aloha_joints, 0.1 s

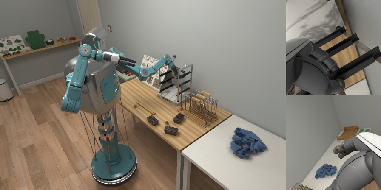R joints 89 56 -25 123 80 -90 105, 419 -196 1459, 35 80 -49, 92 -39 1, 96, tips 15 -12 123, 21 106 124, 4 106 125. L joints 58 0 67 83 -9 -91 104, 580 517 1054, 97 -14 -17, 16 -9 98, 10, tips 15 -34 124, 20 -59 125, 4 -58 125. Torso joints 404. Base. Camera 952 -1103 1871, -38 76 -52, 91 40 -8
[1.015, 0.005, 1.177, 1.454, -0.156, -1.594, 1.822, 0.10, 0.015, -0.034, 0.124, 0.020, -0.059, 0.125, 0.004, -0.058, 0.125, 1.561, 0.971, -0.431, 2.152, 1.393, -1.576, 1.841, 1.00, 0.015, -0.012, 0.123, 0.021, 0.106, 0.124, 0.004, 0.106, 0.125, 0.404, 0.000, 0.000, 0.000]

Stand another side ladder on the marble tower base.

[1.013, 0.008, 1.180, 1.438, -0.153, -1.579, 1.821, 0.00, 0.018, -0.051, 0.117, 0.020, -0.049, 0.121, 0.004, -0.051, 0.123, 1.561, 0.972, -0.430, 2.152, 1.394, -1.576, 1.841, 1.00, 0.015, -0.012, 0.123, 0.021, 0.106, 0.124, 0.004, 0.106, 0.125, 0.404, 0.000, 0.000, 0.000]
